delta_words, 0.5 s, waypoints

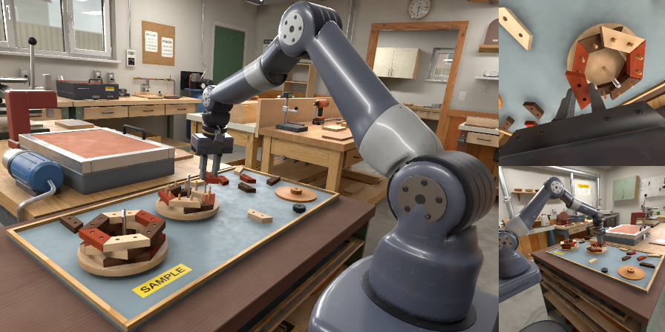R -98 295 939, -9 99 11, -85 -2 -53, 27. Base. Camera 1286, 2 27 96, 100 -7 0

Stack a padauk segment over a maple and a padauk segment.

R left 1 down 7 tipaway 0 close 27
